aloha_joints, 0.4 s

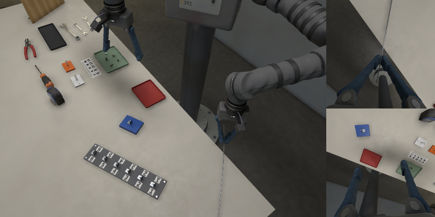R joints 111 45 -96 114 -110 113 -149, 455 -184 236, 0 0 -100, 0 -100 0, 124. L joints 85 51 -99 107 -134 89 -136, 541 260 22, 18 4 -98, 18 -98 0, 1. Camera 1027 207 777, -56 -23 -79, -37 93 0
[1.479, 0.892, -1.731, 1.871, -2.334, 1.550, -2.373, 0.01, 1.938, 0.793, -1.680, 1.982, -1.917, 1.965, -2.602, 1.00]

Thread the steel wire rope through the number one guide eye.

[1.487, 0.795, -1.645, 1.619, -2.254, 1.572, -2.269, 0.00, 1.938, 0.793, -1.680, 1.982, -1.917, 1.965, -2.601, 1.00]
